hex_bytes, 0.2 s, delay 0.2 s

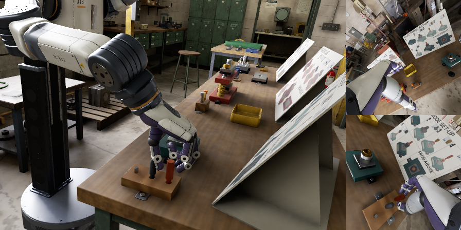R 22 277 453, 0 100 0, 99 0 16, 23, tips 15 28 125, 24 65 125, 6 66 126, -10 41 66, -22 39 60. L 9 -77 927, 0 100 0, -94 0 35, 96, tips 15 12 123, 21 -106 124, 4 -106 125, -13 -107 122, -28 -104 102. Camera 1192, 4 36 93, 100 -10 0

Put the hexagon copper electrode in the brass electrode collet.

800800800800800800EE58018318018017D58028007CB802800800800800800800800800800800800800000800800800800800800800800800800800800800800800
